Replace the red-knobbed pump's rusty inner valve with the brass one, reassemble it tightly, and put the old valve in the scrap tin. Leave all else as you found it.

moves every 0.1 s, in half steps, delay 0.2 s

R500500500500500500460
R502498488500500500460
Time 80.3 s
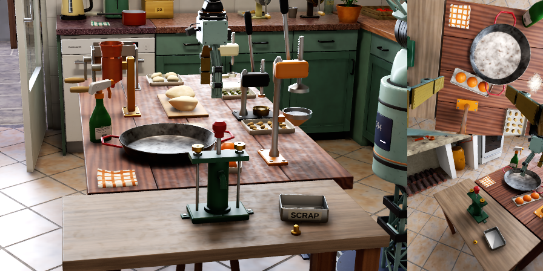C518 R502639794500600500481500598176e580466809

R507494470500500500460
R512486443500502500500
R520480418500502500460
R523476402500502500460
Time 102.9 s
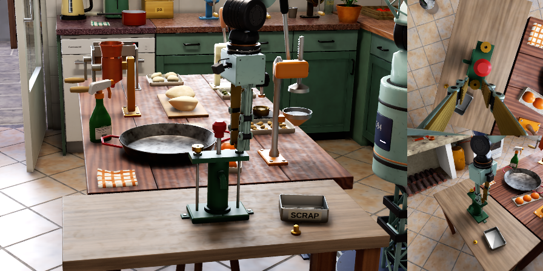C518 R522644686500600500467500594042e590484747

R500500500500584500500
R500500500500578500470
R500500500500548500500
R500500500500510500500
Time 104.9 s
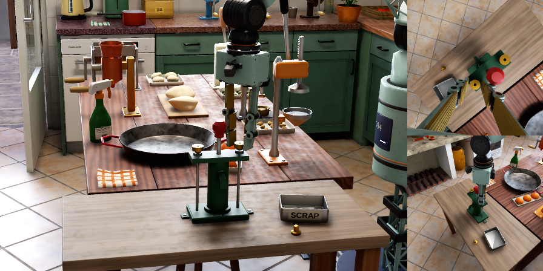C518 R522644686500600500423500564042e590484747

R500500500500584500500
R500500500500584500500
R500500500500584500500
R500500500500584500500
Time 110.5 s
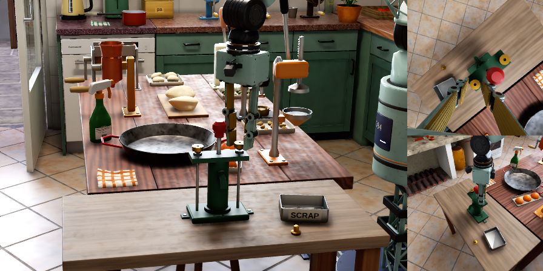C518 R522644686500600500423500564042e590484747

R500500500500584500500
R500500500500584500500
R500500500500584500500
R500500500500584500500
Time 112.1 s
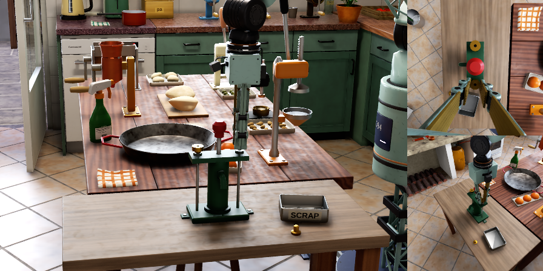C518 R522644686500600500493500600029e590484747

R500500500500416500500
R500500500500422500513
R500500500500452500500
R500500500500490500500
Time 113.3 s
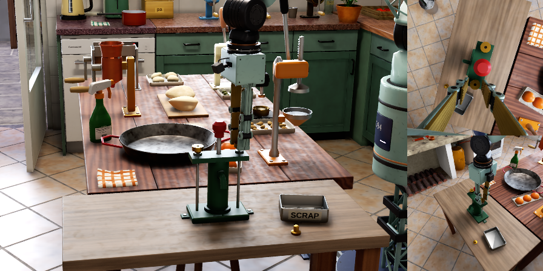C518 R522644686500600500474500597042e590484747

R500500500500584500500
R500500500500578500470
R500500500498548499500
R500500500498508499500
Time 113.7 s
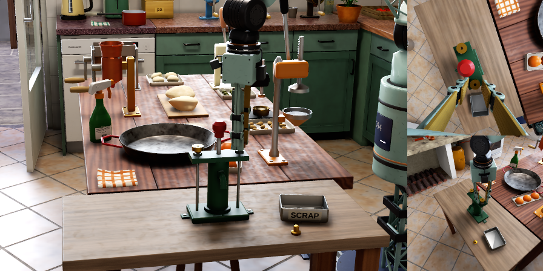C518 R522644686500600500528500596042e590484747

R499500502500464500500
R500500500500432500500
R500500500500418500500
R500500500500416500500
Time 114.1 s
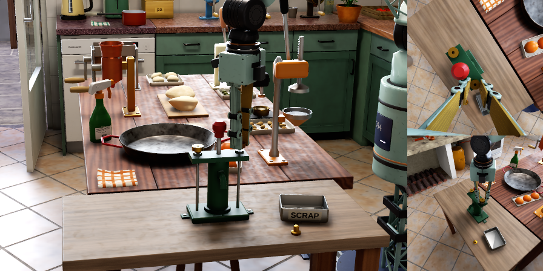C518 R522644686500600500545500589029e590484747

R500500500502416501500
R500500500500414500500
R502500501500416500500
R502500501502416501500
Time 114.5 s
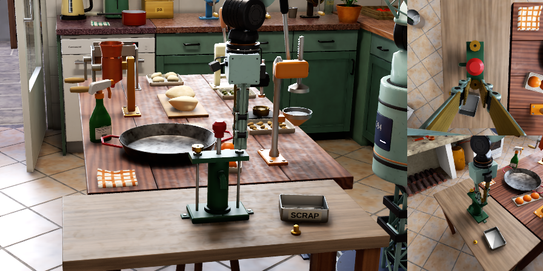C518 R522644686500600500486500599029e590484747

R502500501500416500500
R500500500500420500500
R499500502500450500500
R501500503500482500500
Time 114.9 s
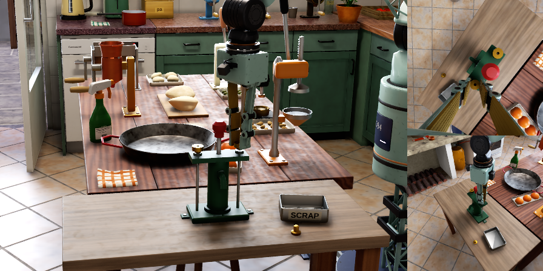C518 R522644686500600500431500572029e590484747

hold
hold
R500500500500500500500
hold
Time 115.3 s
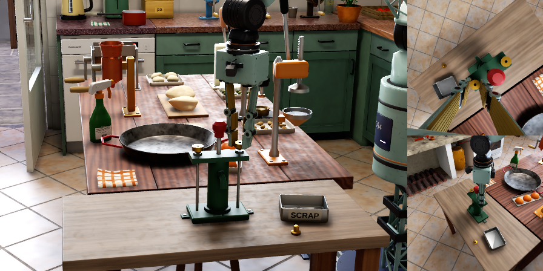C518 R522644686500600500416500555029e590484747

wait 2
R500500500500504500513
R499500502500510500500
R499500502500538500500
R500500500500568500500
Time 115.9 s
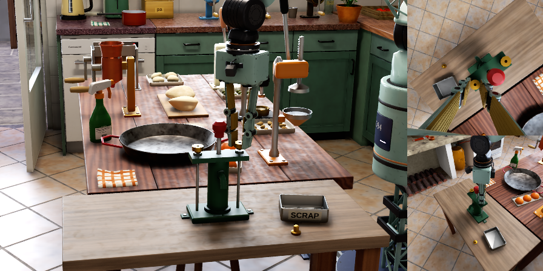C518 R522644686500600500417500556034e590484747

R501500498500582500500
R500500500500584500500
R500500500500584500500
R500500500500584500500
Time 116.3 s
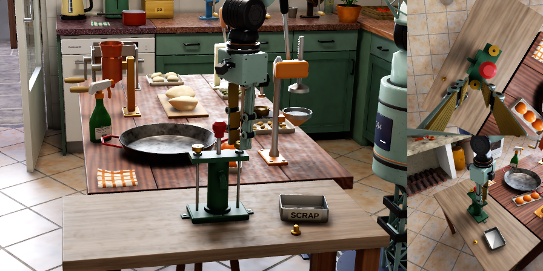C518 R522644686500600500452500588042e590484747

R500500500500584500500
R500500500500584500500
R502500501500584500500
R500500500500578500470
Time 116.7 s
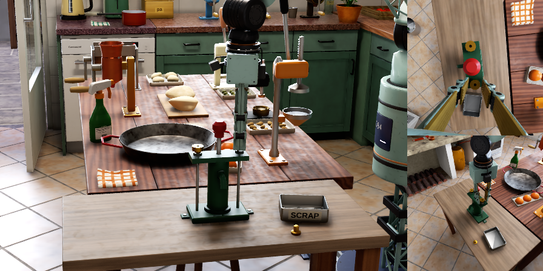C518 R522644686500600500513500599042e590484747

R500500500500548500500
R500500500500508500500
R500500500500464500500
R500500500500432500500
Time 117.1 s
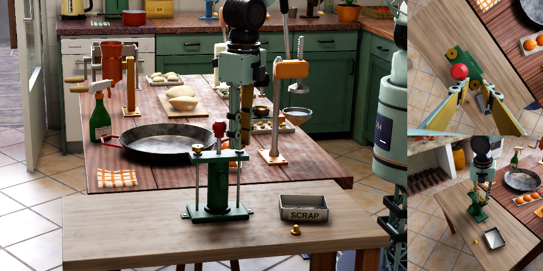C518 R522644686500600500554500584032e590484747

R500500500500418500500
R502500501500414500500
R502500501500414500500
R502500501500416500500
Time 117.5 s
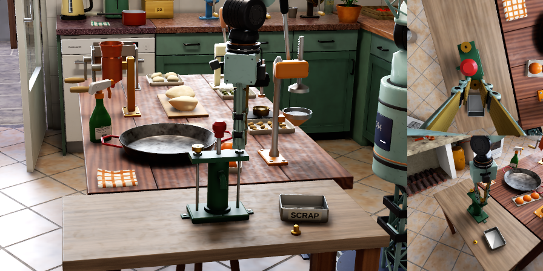C518 R522644686500600500509500600029e590484747

R502500501500416500500
R502500501500416500500
R501500503500416500500
R501500503500422500513
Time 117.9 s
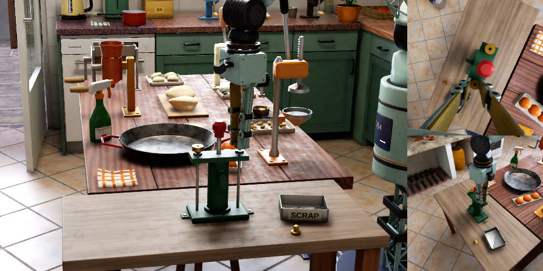C518 R522644686500600500449500586029e590484747

R501500503500452500500
R502500501500492500500
R500500500500536500500
R500500500500568500500
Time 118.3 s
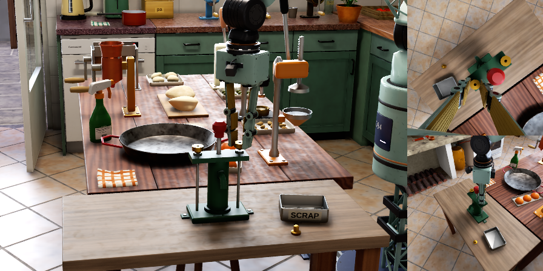C518 R522644686500600500417500556037e590484747

R500500500500582500500
R500500500500586500500
R500500500500584500500
R500500500500584500500
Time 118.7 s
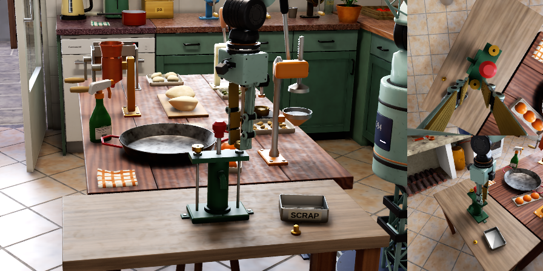C518 R522644686500600500452500588042e590484747

R500500500500584500500
R500500500500584500500
R500500500500584500500
R500500500500578500470
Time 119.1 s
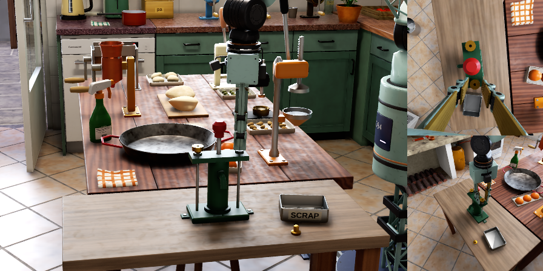C518 R522644686500600500505500600042e590484747

R500500500500548500500
R500500500500510500500
R500500500500464500500
R500500500500432500500
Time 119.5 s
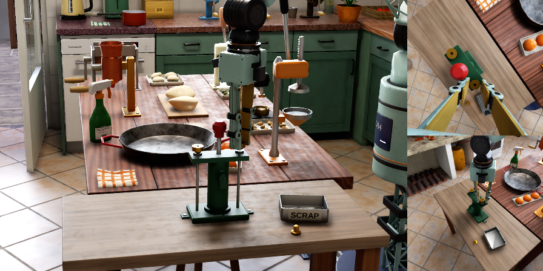C518 R522644686500600500554500584031e590484747

R500500500500416500500
R500500500500414500500
R500500500500414500500
R500500500500416500500
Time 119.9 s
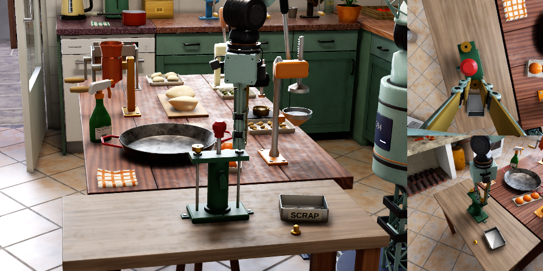C518 R522644686500600500509500600029e590484747

R500500500500416500500
R500500500500416500500
R500500500500416500500
R500500500500422500513
